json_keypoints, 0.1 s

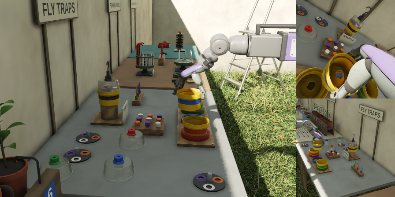R 712 -110 165, -2 2 -100, 89 -46 -3, 93, tips 15 -12 121, 22 106 118, 4 100 123, -12 97 120, -28 96 101. Base. Camera 833 1066 521, 3 -95 -30, -100 -4 0
{"arm": {"points": [715.0, -112.3, 285.2, 662.1, -83.7, 167.0, 762.5, -135.7, 163.6], "thumb": [15.1, -11.7, 121.1], "index": [21.8, 106.0, 118.1], "middle": [3.9, 99.9, 122.9], "ring": [-12.3, 96.5, 119.6], "little": [-28.2, 95.9, 101.2]}, "base": [0.0, 0.0, 0.000]}

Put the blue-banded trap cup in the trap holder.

{"arm": {"points": [696.9, -171.2, 266.3, 644.1, -140.5, 150.5, 735.0, -191.7, 142.7], "thumb": [12.5, -0.6, 122.1], "index": [21.4, 93.5, 122.3], "middle": [3.9, 91.2, 123.7], "ring": [-11.7, 94.9, 119.7], "little": [-28.2, 95.8, 101.3]}, "base": [-0.1, 0.1, 0.000]}
